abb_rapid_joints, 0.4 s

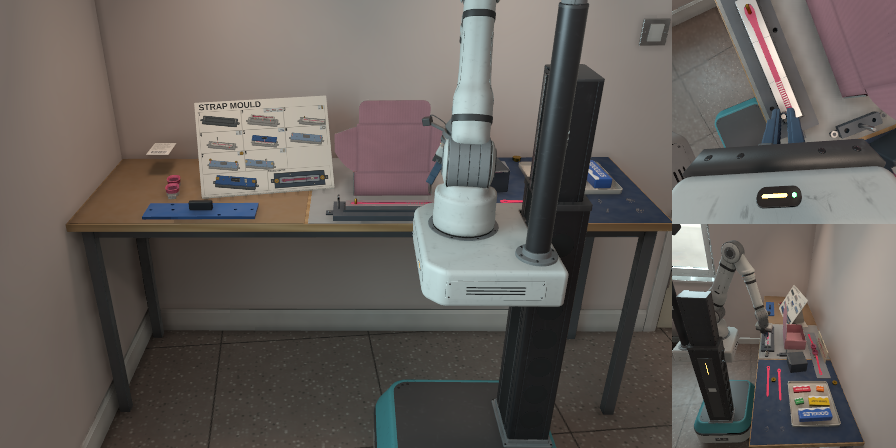R joints 98 18 145 -117 -26 40, 99 -330 117, 37 -12 -92, -30 -96 1, 9. Torso joints 490. Base. Camera 316 1377 839, 3 -89 -45, -100 -3 -1
MoveAbsJ [98.2,18.4,144.8,-117.3,-25.9,39.6], vmax, fine, tool0;
g_MoveTo 8.5;
Set_torso [489.7];
Set_base [0.0,0.0,0.0];

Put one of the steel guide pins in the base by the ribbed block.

MoveAbsJ [95.9,25.1,143.2,-123.7,-27.6,24.1], vmax, fine, tool0;
g_MoveTo 0.0;
Set_base [-0.1,0.0,0.0];
